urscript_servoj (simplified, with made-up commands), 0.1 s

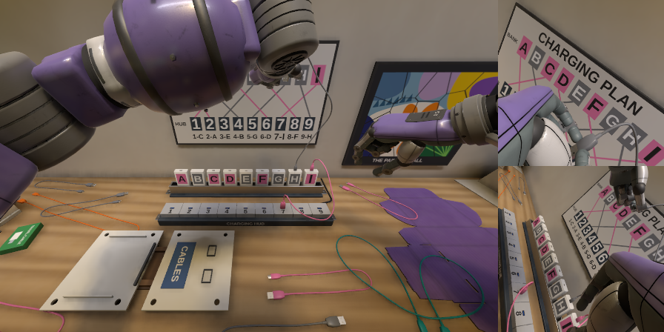R joints 148 81 -97 121 95 -51 -8, 505 -245 247, 34 1 -94, 65 72 25, 12, tips 15 27 125, 15 66 125, 6 44 74, -10 40 66. L joints 137 13 -78 92 38 -84 148, 648 -90 392, 64 -64 -42, -70 -72 2, 4, tips 18 -33 106, 18 -59 107, 7 -45 63, -10 -43 56. Torso joints 341. Base. Head 0 33. Camera 199 -1 442, 84 0 -54, 0 -100 0
right: servoj([2.5814, 1.4102, -1.6941, 2.1100, 1.6642, -0.8886, -0.1403])
right: rq_move(222)
right: set_thumb([0.015, 0.027, 0.125])
right: set_index([0.015, 0.066, 0.125])
right: set_middle([0.006, 0.044, 0.074])
right: set_ring([-0.010, 0.040, 0.066])
left: servoj([2.3854, 0.2282, -1.3672, 1.6080, 0.6636, -1.4587, 2.5767])
left: rq_move(245)
left: set_thumb([0.018, -0.033, 0.106])
left: set_index([0.018, -0.059, 0.107])
left: set_middle([0.007, -0.045, 0.063])
left: set_ring([-0.010, -0.043, 0.056])
set_torso([0.341])
set_base([0.000, 0.000, 0.0000])
set_head([-0.0012, 0.5713])

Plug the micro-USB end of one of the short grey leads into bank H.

right: servoj([2.5343, 1.4269, -1.6679, 1.9601, 2.1068, -0.8849, -0.5273])
right: rq_move(221)
right: set_ring([-0.010, 0.040, 0.067])
left: servoj([2.3311, 0.3042, -1.3527, 1.7216, 0.7496, -1.3591, 2.5486])
left: rq_move(255)
left: set_thumb([0.019, -0.039, 0.104])
left: set_index([0.020, -0.051, 0.103])
set_torso([0.340])
set_base([0.000, 0.000, -0.0001])
